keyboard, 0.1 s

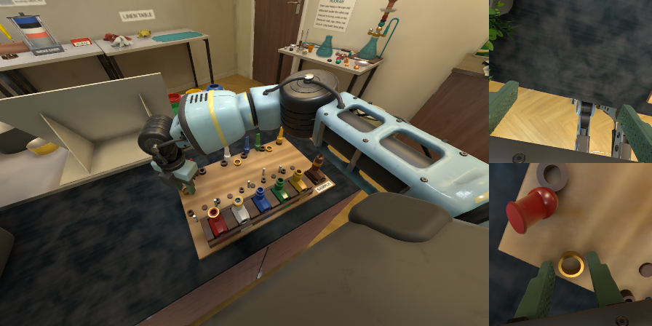R -184 432 283, 0 100 0, 93 0 -36, 36. L -375 201 39, 0 100 0, 88 0 48, 110. Base. Head -29 48. Camera 463, 0 74 67, 100 0 0

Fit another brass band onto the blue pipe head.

R> f1
